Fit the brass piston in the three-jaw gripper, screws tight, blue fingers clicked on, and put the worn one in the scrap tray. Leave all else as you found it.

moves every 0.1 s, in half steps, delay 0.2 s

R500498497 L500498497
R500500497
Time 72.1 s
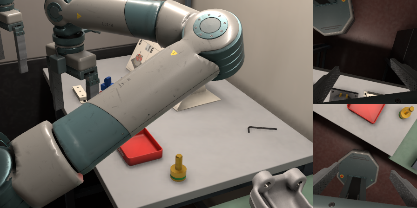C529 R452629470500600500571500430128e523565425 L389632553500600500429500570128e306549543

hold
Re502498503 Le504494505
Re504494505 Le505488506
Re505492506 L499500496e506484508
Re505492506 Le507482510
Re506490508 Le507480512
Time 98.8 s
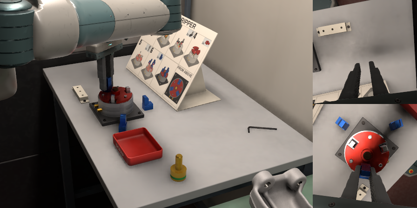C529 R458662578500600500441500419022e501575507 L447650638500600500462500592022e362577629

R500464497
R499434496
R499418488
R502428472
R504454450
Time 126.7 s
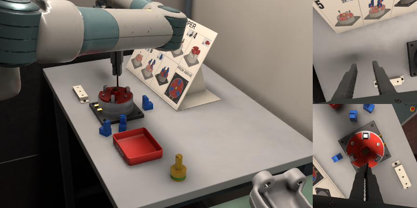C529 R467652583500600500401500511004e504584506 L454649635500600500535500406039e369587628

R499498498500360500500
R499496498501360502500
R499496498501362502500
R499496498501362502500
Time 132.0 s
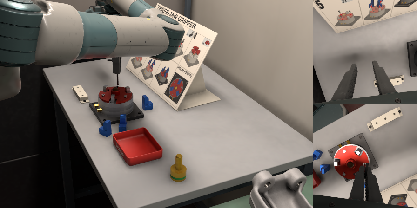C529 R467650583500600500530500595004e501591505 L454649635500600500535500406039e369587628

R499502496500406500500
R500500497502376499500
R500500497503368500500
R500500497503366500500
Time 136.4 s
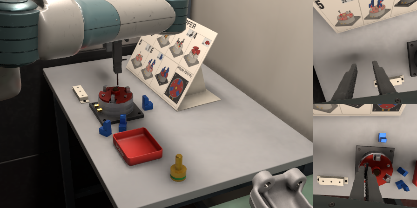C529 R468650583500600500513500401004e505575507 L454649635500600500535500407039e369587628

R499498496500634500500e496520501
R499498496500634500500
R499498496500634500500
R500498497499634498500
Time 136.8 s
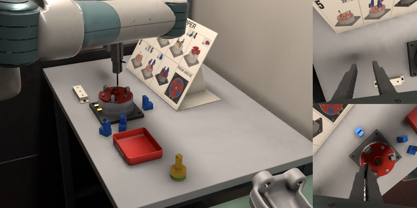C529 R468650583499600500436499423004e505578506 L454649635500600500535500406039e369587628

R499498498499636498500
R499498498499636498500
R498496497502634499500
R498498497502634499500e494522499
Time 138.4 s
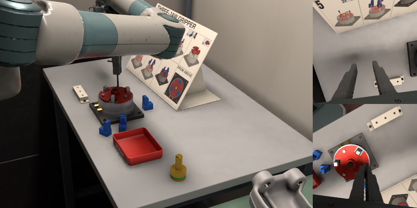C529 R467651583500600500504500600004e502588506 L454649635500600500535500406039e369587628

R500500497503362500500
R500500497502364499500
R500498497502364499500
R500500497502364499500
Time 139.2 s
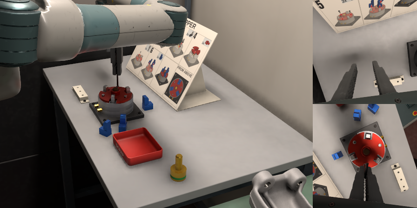C529 R467651583500600500400500503004e504581506 L454649635500600500535500406039e369587628

R500496497502364499500
R500496497502364499500
R500496497500362500500
R500496497500362500500
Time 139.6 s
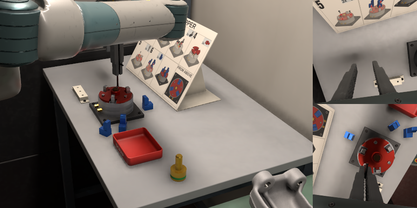C529 R468651583500600500431500427004e504578506 L454649635500600500535500406039e369587628

R500496497500364500500
R499496498500364500500e497496502
R499496498500364500500
R499496498500362500500
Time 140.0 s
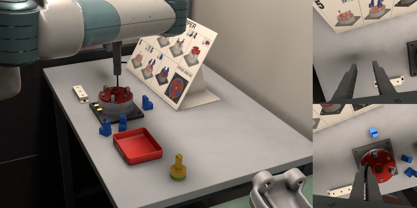C529 R468651583500600500519500402004e505575507 L454649635500600500535500407039e369587628

R500496497500362500500
R500496497502364499500
R499496496502364499500
R500496497502364499500
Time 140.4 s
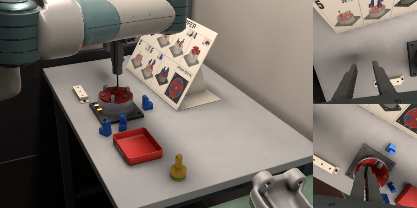C529 R468651583500600500586500450004e505574507 L454649635500600500535500406039e369587628

R500496497500366500500
R500496497500400500500
hold
R500496497500482497500
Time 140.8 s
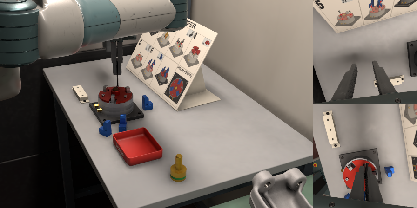C529 R467651583499600500597501525004e505572507 L454649635500600500535500407039e369587628

hold
hold
R500490497502510499500
R500484497502526499500
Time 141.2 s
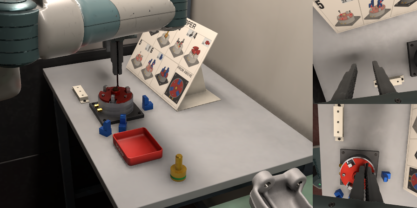C529 R467651583500600500594500533004e505572508 L454649635500600500535500406039e369587628

R500486497500564500500
R499492496500600500500
R499498496500624500500
R499498496500632500500
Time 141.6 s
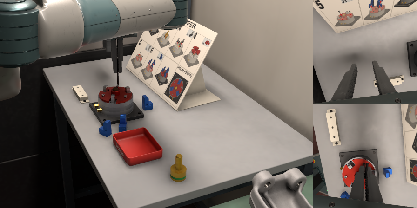C529 R468649583500600500600500500004e505571507 L454649635500600500535500406039e369587628

R499498496500634500500
R499498496500634500500
R499498496500634500500e496520501
R499498496500634500500
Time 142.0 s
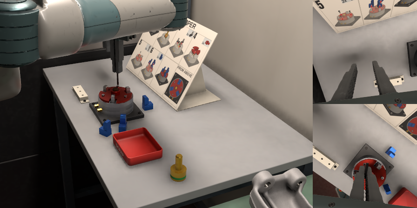C529 R468649583500600500568500427004e505572507 L454649635500600500535500406039e369587628

R500498497500634500500
R500498497500634500500
R499498496500634500500
R498498497500634500500
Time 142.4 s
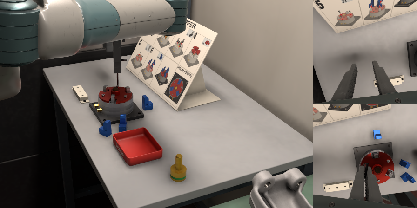C529 R468650583500600499492499400004e505575507 L454649635500600500535500407039e369587628

R498498497500634500500
R499498496502634499500
R499498496502634499500
R499498496500634500500
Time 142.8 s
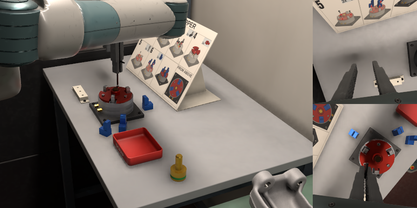C529 R468649583500600500421499439004e505577506 L454649635500600500535500406039e369587628

R498498497500636500500
R499498498500636500500
R499498498499634498500
R499496496500634500500
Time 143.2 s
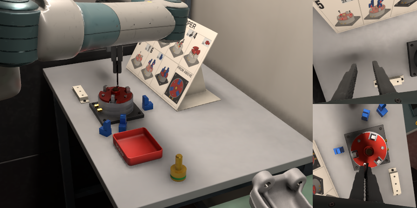C529 R468650583500600500402500517004e505580506 L454649635500600500535500406039e369587628

R499498496500634500500e491524504
R499498496500636500500
R499498498500638500500
R499498498499640498500
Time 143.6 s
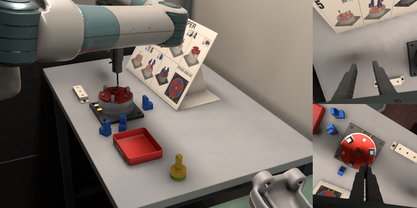C529 R467649583500600500446499584004e504583506 L454649635500600500535500406039e369587628

R499498498499634498500
R499504496499594498500
R499508496500540500500
R499508496500468500500
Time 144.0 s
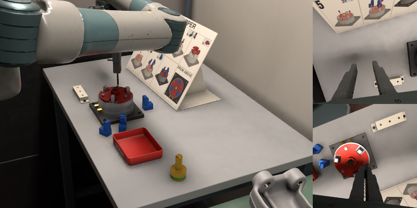C529 R467650583500600500522500598004e503587506 L454649635500600500535500406039e369587628

R500502497500410500500
R500500497500376500500
R500500497500366500500
R500498497503364500500
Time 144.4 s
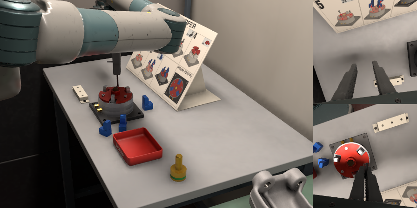C529 R467651583500600500483500599004e503585506 L454649635500600500535500407039e369587628

R500498497503364500500
R500498497503364500500
R500498497502364499500
R500498497500362500500
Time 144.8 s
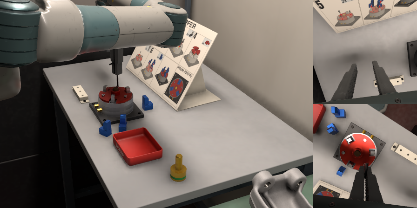C529 R467651583500600500421500562004e504582506 L454649635500600500535500406039e369587628

R500498497500362500500
R500498497500364500500
R500498497501364502500
R500498497501364502500
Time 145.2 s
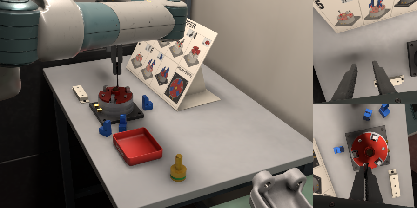C529 R468651583500600499404500472004e504578507 L454649635500600500535500406039e369587628

R500498497501362502500
R500498497502364499500
R500498497502364499500
R500498497500364500500
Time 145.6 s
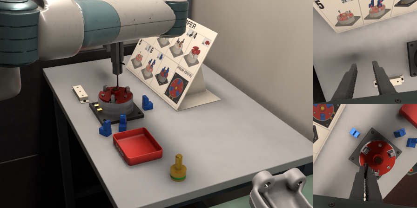C529 R468651583500600500458500409004e505576507 L454649635500600500535500406039e369587628

R500498497500362500500
R499498498500362500500
R499498498502362499500
R499498498500364500500
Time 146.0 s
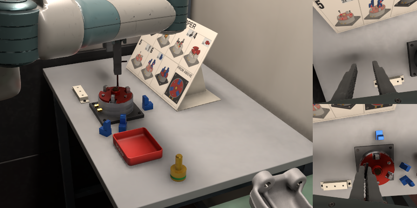C529 R468651583500600500540500408004e505574507 L454649635500600500535500407039e369587628

R500498497502364499500
R500498497502364499500
R500498497502362499500
R500498497500366500500
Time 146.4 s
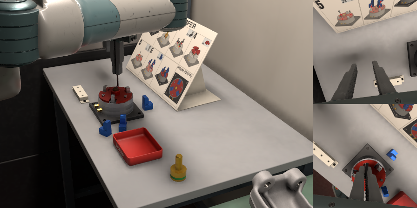C529 R468651583500600500595500469004e505572507 L454649635500600500535500406039e369587628

R500498497499400498500
R500498497500446497500
hold
hold
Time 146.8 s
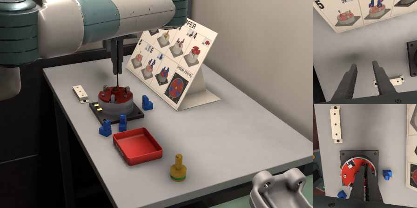C529 R467651583500600499595500532004e504571508 L454649635500600500535500406039e369587628

hold
R500492497500510500500
R500486497500528500500
R500486497502564499500e498506501
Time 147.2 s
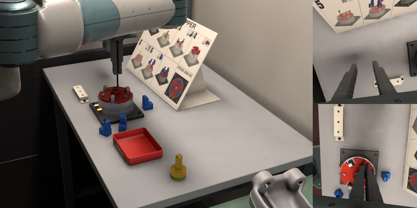C529 R467651583500600500595500532004e505571508 L454649635500600500535500406039e369587628

R499490496500600500500
R499496496500624500500
R499498496500632500500
R499500496500634500500
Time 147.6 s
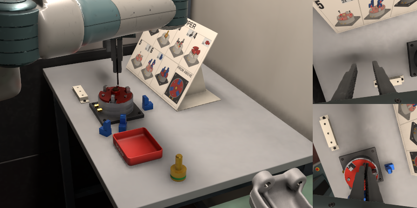C529 R468649583500600500598500480004e505572507 L454649635500600500535500406039e369587628

R499498496500634500500
R500498497500634500500
R500496497500634500500
R498498497500634500500
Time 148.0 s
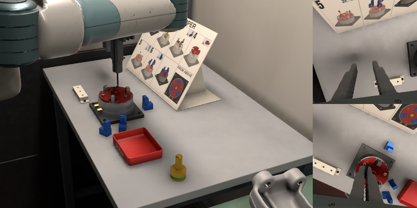C529 R468649583500600500552500415004e505573507 L454649635500600500535500406039e369587628

R498498497500634500500
R499498496500634500500
R499498496500634500500
R499498496500634500500
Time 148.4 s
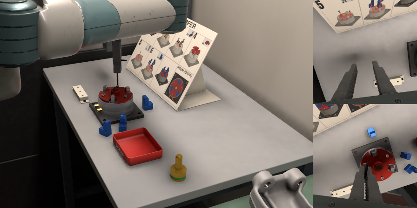C529 R468649583500600499472499404004e505574507 L454649635500600500535500406039e369587628

R499498496500634500500
R500498497500634497500e496520498
R499498498499634498500
R498498497500634500500
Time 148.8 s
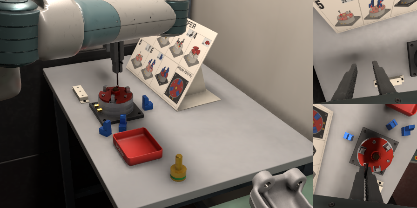C529 R468649583499600500410499456004e505576506 L454649635500600500535500406039e369587628

R498498497500636500500
R499498496502636499500
R500498497499634498500
R499496498499634498500
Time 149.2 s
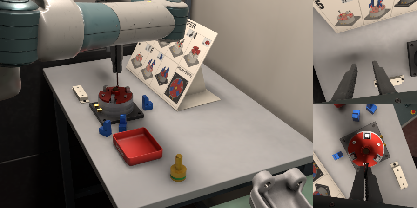C529 R467649583499600500407499537004e505579506 L454649635500600500535500406039e369587628

R498498497500636500500
R498498497500640500500
R500498497500640500500
R500498497500632500500
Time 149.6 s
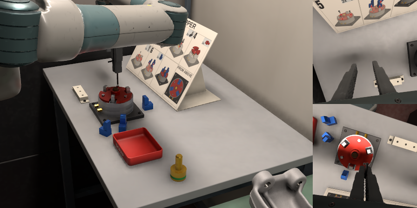C529 R467649583500600500466500594004e504582506 L454649635500600500535500406039e369587628

R498504497499592498500
R498508497500540500500
R498508497500468500500
R500504497500410500500
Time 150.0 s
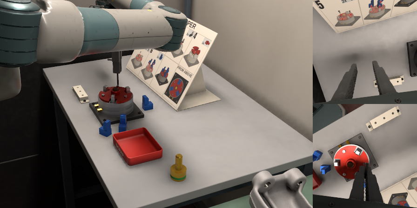C529 R467650583500600500525500597004e503585506 L454649635500600500535500406039e369587628

R500498497500374500500
R500498497502364499500
R500498497503362500500
R500498497503360500500
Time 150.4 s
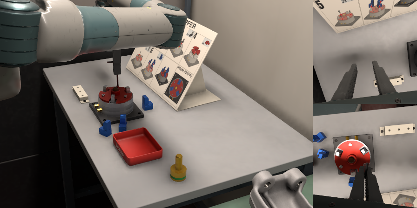C529 R467651583500600499462500592004e504582506 L454649635500600500535500406039e369587628

R500498497501360502500
R500498497500360500500
R500498497500360500500
R500498497503360500500
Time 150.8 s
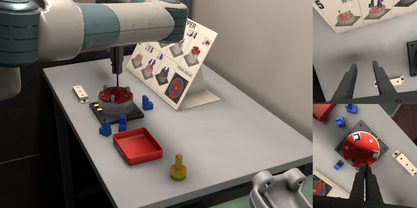C529 R467651583500600500405500531004e504579506 L454649635500600500535500406039e369587628

R500498497503360500500
R500498497501362502500
R500498497500362500500
R500498497500362500500
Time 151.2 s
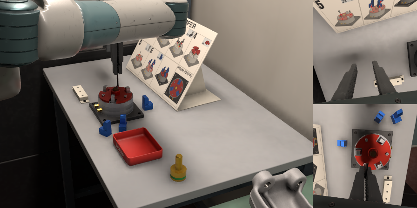C529 R468651583500600500410500457004e505577506 L454649635500600500535500406039e369587628

R500498497500360500500
R500498497500360500500
R500498497500360500500
R499498498500360500500
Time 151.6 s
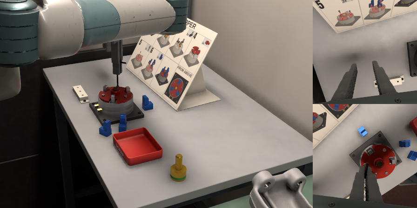C529 R468651583500600500484500401004e505574507 L454649635500600500535500407039e369587628

R499498498500360500500
R500498497500360500500
R500498497502360499500
R500498497502360499500
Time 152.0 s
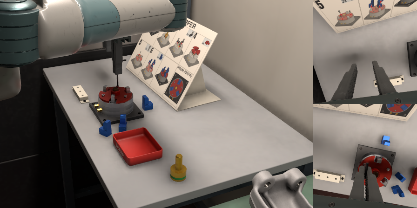C529 R468651583500600499565500424004e505572507 L454649635500600500535500406039e369587628

R499498496500362500500
R500498497500370500500
R499498498500408500500
hold
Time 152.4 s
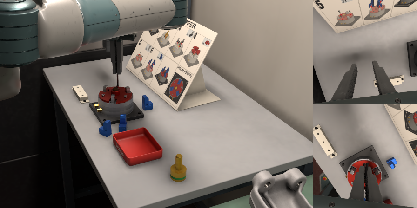C529 R468651583500600500599500488004e505571507 L454649635500600500535500406039e369587628

hold
R499498496
hold
R499496496
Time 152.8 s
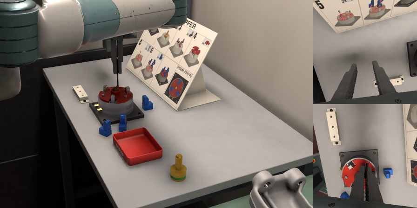C529 R467651583500600500598500518004e504571508 L454649635500600500535500406039e369587628

R499486496500504500500
R499472496500512500500
R497464492500534500500
R495464489500562500500
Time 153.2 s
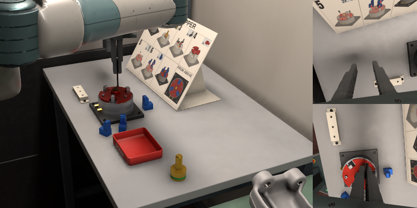C529 R467650583500600500599500517004e505570508 L454649635500600500535500406039e369587628

R491476487500590500500
R488490484500612500500e504508495
R489500481500622500500e504516495
R489504481500626500500
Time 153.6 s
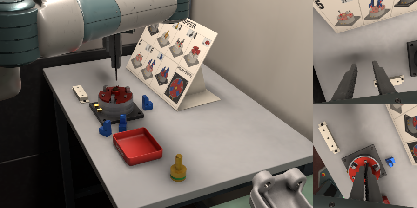C529 R466644582500600500594500467004e506568507 L454649635500600500535500406039e369587628

R489504481500626500500
R487502482500626500500
R487502482500628500500
R487502482500628500500
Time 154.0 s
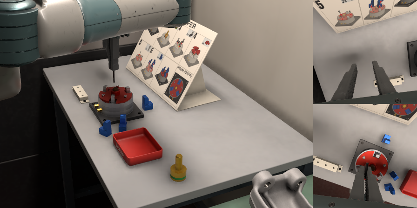C529 R464645579500600500544500410004e507570506 L454649635500600500535500406039e369587628

R489504481500628500500
R489504481500630500500
R489504481500630500500
R488502479500630500500
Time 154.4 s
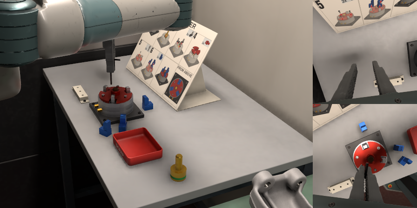C529 R462646576500600500467500406004e508572505 L454649635500600500535500406039e369587628

R489502481500630500500
R489502481500630500500
R489504481500632500500
R486504481500634500500
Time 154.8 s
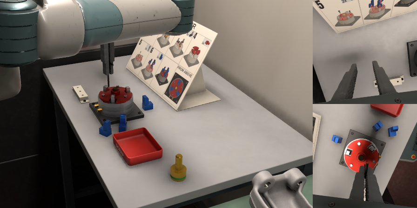C529 R460647573500600500409500458004e509574503 L454649635500600500535500406039e369587628

R486504481500634500500
R489504481500634500500
R489504481500630500500e498534494
R489506481500624500500
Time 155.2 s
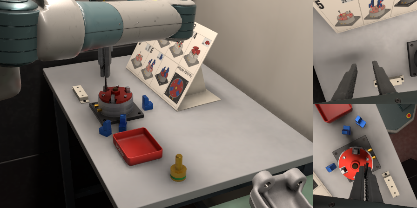C529 R458648570500600500408499538004e509578502 L454649635500600500535500406039e369587628

R491506484499604498500
R493506488499576498500
R495508494500546500500
R496510495
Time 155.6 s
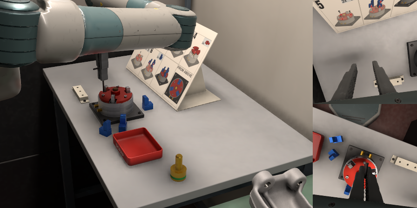C529 R457650568500600500451500587004e509583501 L454649635500600500535500406039e369587628

R498510497500482500500
R499506496500432500500
R500502497500390500500
R500500497500370500500
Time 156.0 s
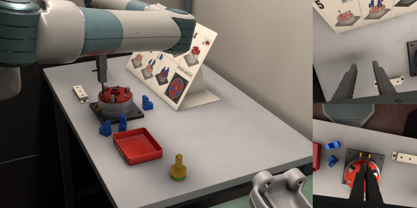C529 R456651568500600500452500587004e509584501 L454649635500600500535500407039e369587628

R500498497501366502500
R500498497503364500500 L499498498
R500498497501364502500
R500498497500364500500
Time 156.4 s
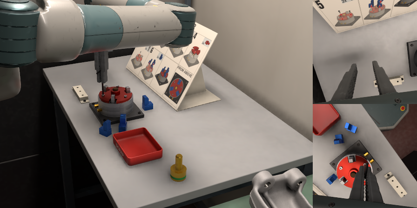C529 R456652567500600500402500518004e509580501 L454649635500600500535500406039e369587628

R500498497500364500500
R500498497502364499500
R500498497503364500500
R500498497500364500500
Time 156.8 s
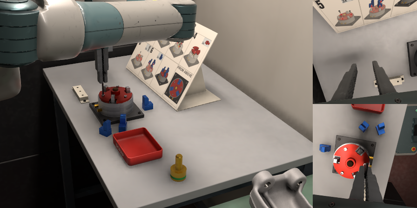C529 R456652568500600500421500439004e510576502 L454649635500600500535500407039e369587628

R499498498500364500500
R499498498500364500500
R499498498500364500500
R499498498500364500500
